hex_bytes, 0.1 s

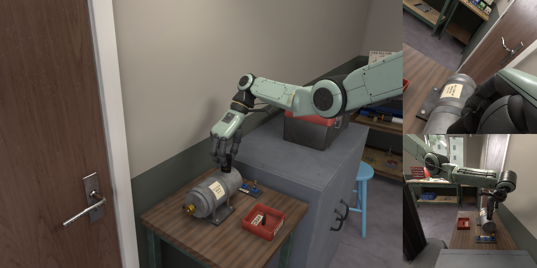R 94 514 925, 0 100 0, -74 0 -67, 26, tips 20 35 148, 30 79 150, 7 79 150, -14 51 68. Camera 673, 0 41 91, 100 -1 0

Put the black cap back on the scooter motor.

8038038047FB7FF81DE84800800800800800800800800800800800800
